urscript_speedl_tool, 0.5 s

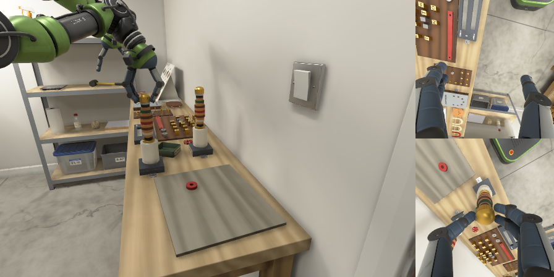R -193 140 707, -1 100 0, -99 -1 12, 30, tips 0 -24 145, 12 24 146, -12 23 146. L -439 86 1153, 0 100 0, -92 0 -40, 126, tips 0 75 145, 12 -74 147, -12 -74 147. Base. Camera 383, 0 36 93, 100 0 0

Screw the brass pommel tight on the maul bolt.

speedl(in_tool([0.000, 0.000, -0.001, 0.00, 0.00, -1.67]), a=5) # right
rq_move(190) # right
set_thumb([0.000, -0.002, 0.000]) # right
set_index([0.000, 0.000, 0.000]) # right
set_middle([0.000, 0.003, 0.000]) # right
speedl(in_tool([0.001, 0.001, -0.001, 0.00, 0.00, 0.00]), a=5) # left
rq_move(0) # left
set_thumb([0.000, 0.000, 0.000]) # left
set_index([0.000, 0.000, 0.000]) # left
set_middle([0.000, 0.000, 0.000]) # left
set_base([0.000, 0.000, 0.000])
